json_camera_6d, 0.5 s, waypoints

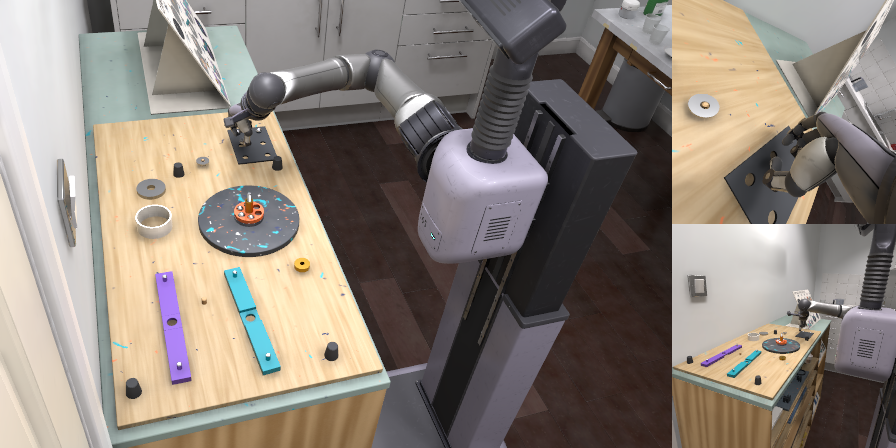R -215 -188 1453, -9 74 67, -54 -60 59, 12, tips 15 22 90, 14 57 92, 5 36 62, -8 34 56. Base. Camera 898, 9 -73 -67
{"arm": {"position": [-0.215, -0.188, 1.453], "rotation": [-0.840, 0.304, -0.450, -0.535, -0.601, 0.593], "gripper": 0.012, "thumb": [0.015, 0.022, 0.090], "index": [0.014, 0.057, 0.092], "middle": [0.005, 0.036, 0.062], "ring": [-0.008, 0.034, 0.056]}, "base": [0.000, 0.000, 0.000]}

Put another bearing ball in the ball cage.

{"arm": {"position": [-0.224, -0.223, 1.498], "rotation": [-0.949, 0.141, -0.282, -0.302, -0.665, 0.683], "gripper": 0.012, "thumb": [0.015, 0.021, 0.091], "index": [0.014, 0.056, 0.092], "middle": [0.005, 0.036, 0.062], "ring": [-0.008, 0.034, 0.056]}, "base": [0.000, 0.000, 0.000]}
